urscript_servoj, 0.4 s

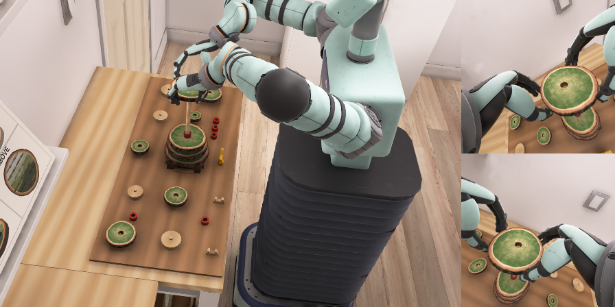R joints 81 47 -50 126 88 -105 137, 452 -5 290, 4 48 -88, 100 -8 0, 69, tips 11 -2 104, 19 83 105, 5 76 105. L joints 137 64 -114 129 90 -60 127, 452 82 289, 2 -26 -96, -100 -10 0, 37, tips 13 -14 104, 17 -64 106, 4 -65 105. Torso joints 243. Base. Camera 347 1019 1083, -2 -69 -72, -99 -8 10
servoj([1.4163, 0.8157, -0.8652, 2.1982, 1.5408, -1.8379, 2.3992]) # right
rq_move(38) # right
set_thumb([0.011, -0.002, 0.104]) # right
set_index([0.019, 0.083, 0.105]) # right
set_middle([0.005, 0.076, 0.105]) # right
servoj([2.3879, 1.1093, -1.9900, 2.2431, 1.5715, -1.0411, 2.2227]) # left
rq_move(136) # left
set_thumb([0.013, -0.014, 0.104]) # left
set_index([0.017, -0.064, 0.106]) # left
set_middle([0.004, -0.065, 0.105]) # left
set_torso([0.243])
set_base([0.000, 0.000, 0.0000])

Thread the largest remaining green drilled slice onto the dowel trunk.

servoj([1.3670, 0.8030, -0.8871, 2.2104, 1.4733, -1.8174, 2.3900]) # right
rq_move(84) # right
set_thumb([0.013, 0.002, 0.104]) # right
set_index([0.020, 0.078, 0.106]) # right
set_middle([0.005, 0.077, 0.105]) # right
servoj([2.3400, 1.0865, -1.9956, 2.2592, 1.4876, -1.0370, 2.2892]) # left
rq_move(185) # left
set_thumb([0.016, -0.019, 0.105]) # left
set_index([0.018, -0.060, 0.105]) # left
set_base([0.000, 0.000, -0.0001])
